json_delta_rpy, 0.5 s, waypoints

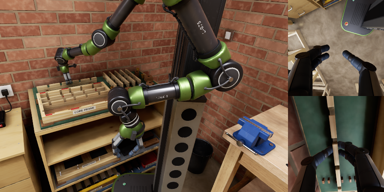R 591 -490 904, -10 -6 -99, -50 86 0, 7, tips 0 -14 145, 12 11 147, -12 11 146. L 134 228 970, 20 3 -98, -97 -15 -21, 32, tips 0 25 145, 12 -24 146, -12 -24 146. Base. Camera 111 739 1513, -6 -87 -49, -100 3 7

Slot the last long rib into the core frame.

{"right": {"position": {"x": -3.2, "y": 5.2, "z": 42.8}, "rotation": {"roll": 0.1, "pitch": 0.1, "yaw": -5.3}, "grip": 0.00, "thumb": {"thumb_x": 0.0, "thumb_y": 30.9, "thumb_z": -18.9}, "index": {"index_x": 0.0, "index_y": -24.5, "index_z": -13.6}, "middle": {"middle_x": 0.0, "middle_y": -24.5, "middle_z": -13.6}}, "left": {"position": {"x": -0.3, "y": 0.2, "z": 0.0}, "rotation": {"roll": 0.2, "pitch": 0.0, "yaw": 0.0}, "thumb": {"thumb_x": 0.0, "thumb_y": 0.0, "thumb_z": -0.1}, "index": {"index_x": 0.0, "index_y": -0.4, "index_z": 0.1}, "middle": {"middle_x": 0.0, "middle_y": -0.4, "middle_z": 0.1}}, "base": {"forward": 0.0, "left": 0.1, "turn_left": 0.0}}
